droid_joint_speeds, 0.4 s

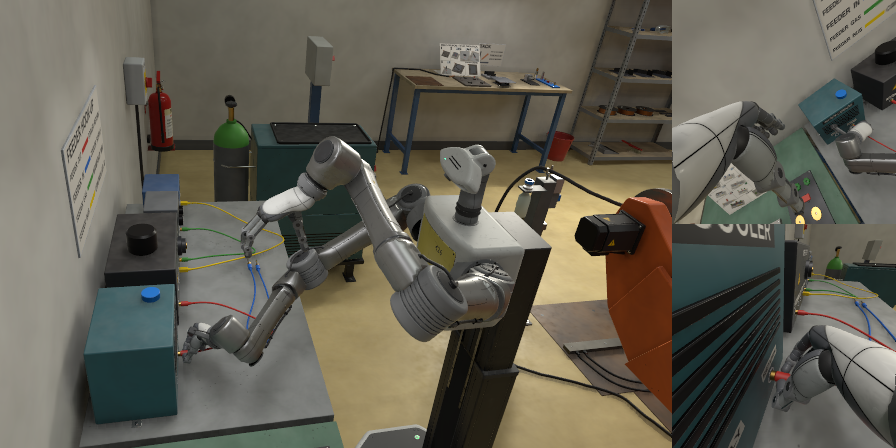R joints 60 9 -66 56 15 -99 159, 792 -89 906, 54 -2 -84, -4 -100 0, 3, tips 18 37 121, 19 63 123, 7 49 67, -11 46 60. L joints 105 64 -57 117 89 -98 77, 579 144 1406, 0 0 -100, -100 0 0, 104, tips 9 10 133, 25 -112 135, 6 -113 135, -11 -113 131. Torso joints 794. Base. Camera 740 1125 2019, -25 -84 -48, -97 23 9

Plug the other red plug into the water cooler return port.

[0.00, 0.00, 0.00, 0.01, 0.00, -0.01, 0.00, 0.91, -0.001, -0.013, 0.003, -0.001, 0.016, 0.000, 0.000, 0.000, 0.000, 0.000, 0.000, 0.000, 0.00, 0.00, 0.00, 0.01, 0.00, 0.00, 0.00, 0.00, 0.000, 0.000, 0.000, 0.000, 0.000, 0.000, 0.000, 0.000, 0.000, 0.000, 0.000, 0.000, 0.000, 0.000, 0.000, 0.000]
